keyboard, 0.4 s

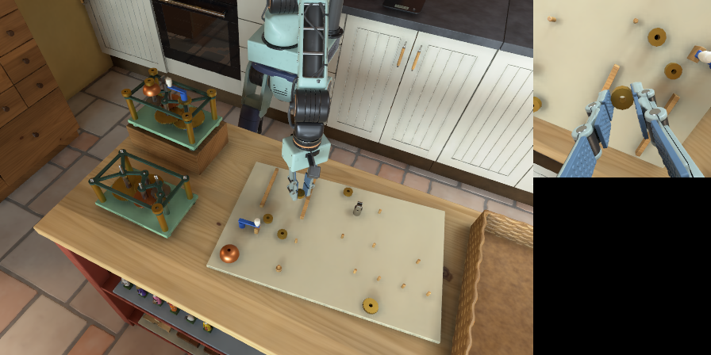R 98 760 579, 0 100 -1, -92 0 -39, 26. Base. Camera 1703, 1 77 63, 100 -1 0

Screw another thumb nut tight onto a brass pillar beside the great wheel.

> a105 r21 w29 q16 x24
